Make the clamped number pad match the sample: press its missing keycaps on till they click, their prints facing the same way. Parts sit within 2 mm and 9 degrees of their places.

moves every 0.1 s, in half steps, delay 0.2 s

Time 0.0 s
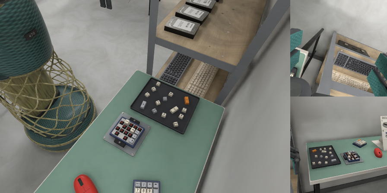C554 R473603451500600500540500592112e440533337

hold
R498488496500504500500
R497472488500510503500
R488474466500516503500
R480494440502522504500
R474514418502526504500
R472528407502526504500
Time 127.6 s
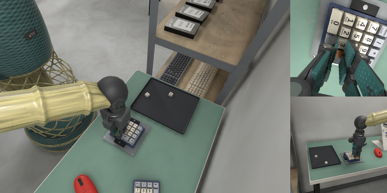C554 R485655319499600500587500450014e386555266

hold
R500494500
R500488500
R500488503497500500500
R500494503
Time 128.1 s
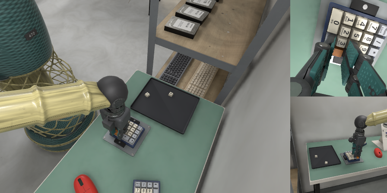C554 R485654319499600500587500450022e386555266

hold
hold
R500498500500500500486
hold
hold
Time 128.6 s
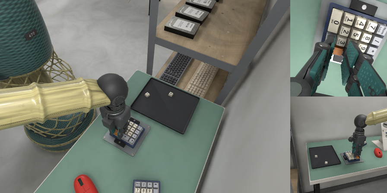C554 R485653319499600499587500450022e386554267

hold
R500504500
R500510503
R500514503
R500516500
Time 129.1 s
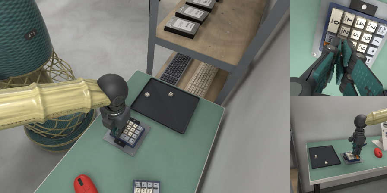C554 R485653319499600499587500450005e386554267

R500516500
R500520500
R500524500
hold
R500514500
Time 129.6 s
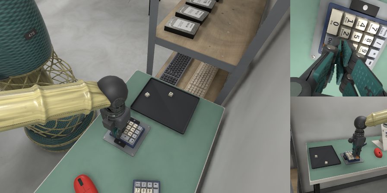C554 R485655319500600499587500450005e387555267

R500498500500500500500
R500480500501500498518
R499460502
R499462502
R502482501
hold
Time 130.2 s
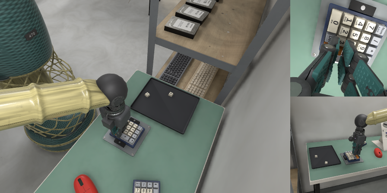C554 R485651319500600500587500450019e385553267

R500500500
hold
hold
hold
R500484503500500500540
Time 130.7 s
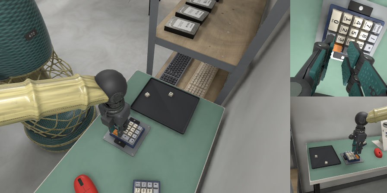C554 R485648319500600500587500450024e384552267

R501464506500500503540
R502446511500500503540
R506436519500500500540
R507434528500500500540
R506440532500500500536
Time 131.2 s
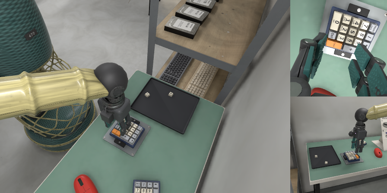C554 R485642320499600500587501450060e384549268

R506452532
R505468524
R503486512
R502496504
hold
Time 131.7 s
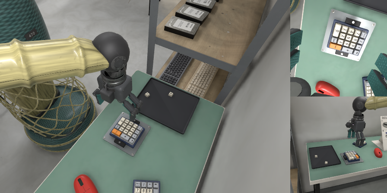C554 R487627327500600500587500450112e385542271

hold
hold
hold
hold
hold
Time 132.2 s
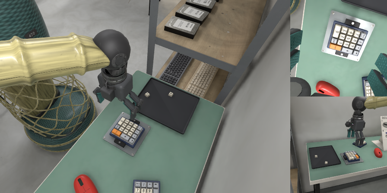C554 R487627328500600500587500450112e385542272

hold
hold
hold
hold
hold
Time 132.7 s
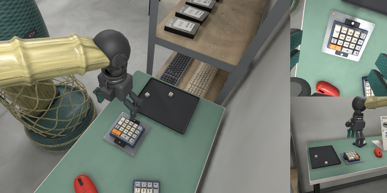C554 R487627328500600500587500450112e385542272

done
